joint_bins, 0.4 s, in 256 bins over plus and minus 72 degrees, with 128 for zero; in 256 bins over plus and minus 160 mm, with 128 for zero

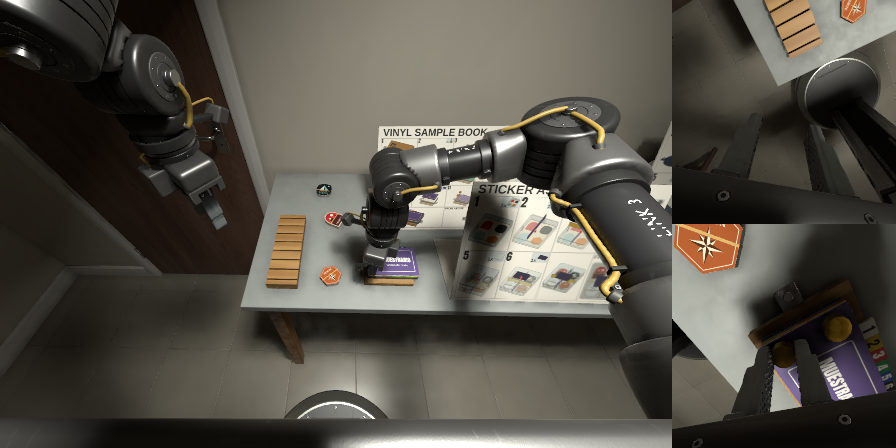R joints 92 13 -110 104 -70 -3 109, 467 -97 52, 0 0 -100, 95 -31 0, 21. L joints 133 32 -110 128 -71 31 145, 411 209 311, 0 0 -100, -64 -77 1, 40. Torso joints 781. Base. Head 0 50. Camera 128 0 623, 64 0 -77, 0 -100 0

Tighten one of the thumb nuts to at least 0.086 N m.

125 129 132 127 124 126 212 84 128 128 128 128 128 128 128 92 129 128 128 128 128 128
